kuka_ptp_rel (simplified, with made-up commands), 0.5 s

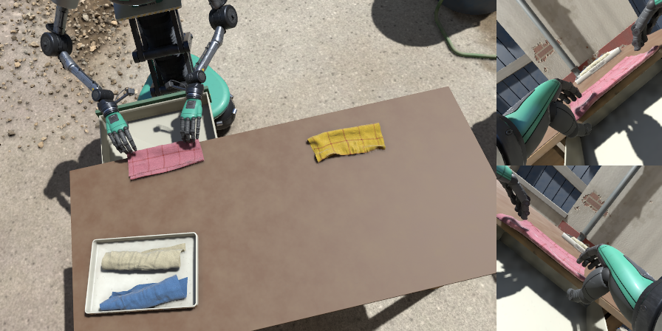R joints 30 37 -40 95 -10 -22 55, 640 -146 822, 61 18 -77, 74 21 64, 60, tips 15 9 124, 21 84 125, 4 84 125, -13 84 122, -28 87 109. L joints 28 19 -32 91 -6 -26 34, 649 71 820, 60 -18 -78, -75 22 -62, 60, tips 15 -9 125, 21 -84 125, 4 -84 125, -13 -85 121, -28 -87 109. Torso joints 229. Base. Camera 1448 234 2154, -42 2 -91, 20 98 -7

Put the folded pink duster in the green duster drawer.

R: PTP_REL {A1 3.44, A2 -3.11, A3 -0.75, A4 -7.04, A5 -0.23, A6 3.38, A7 -0.84}
L: PTP_REL {A1 2.57, A2 -1.83, A3 -0.03, A4 -5.89, A5 -0.16, A6 3.53, A7 -0.09}
L: GRIP(59.8)
